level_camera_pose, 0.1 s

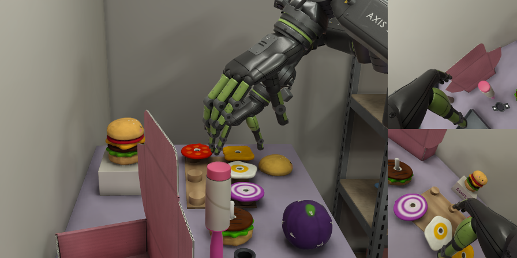R 118 514 1164, 0 100 -1, -98 -1 -21, 96, tips 15 -16 121, 21 105 124, 4 110 124, -13 111 120, -28 107 100. L 83 260 692, 0 100 0, 97 0 26, 96, tips 15 12 123, 21 -106 124, 4 -106 125, -13 -107 122, -28 -104 102. Base. Camera 611, 0 37 93, 100 -1 0
R530629541500600499402499479096t500500500i500500500m500500500r500500500l500500500 L521565423500600500597500526096t500500500i500500500m500500500r500500500l500500500 B500500500

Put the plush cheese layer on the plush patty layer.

R532630555500600500401500484096t500499500i501504498r500499500l500501499
